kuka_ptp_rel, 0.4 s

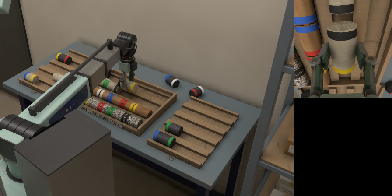R joints 77 93 99 99 0 -93 -84, 197 -640 69, 0 0 -100, 12 -99 0, 47. Torso joints 643. Base. Camera -827 426 1082, 52 -61 -60, -76 -65 1

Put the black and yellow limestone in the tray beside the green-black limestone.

PTP_REL {A1 -0.40, A2 -3.22, A3 -0.4, A4 -0.4, A5 0.00, A6 3.23, A7 0.42}
GRIP(36.8)
